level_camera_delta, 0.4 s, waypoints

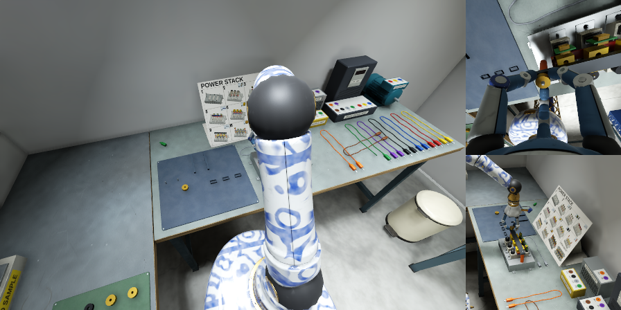R 116 567 516, 0 100 0, 88 0 -48, 27, tips 0 -21 146, 20 6 146, -19 13 147. Base. Camera 689, 0 76 65, 100 0 0

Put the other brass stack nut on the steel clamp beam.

R497485499500499500503t500498501i501504500m499500500 B500500500
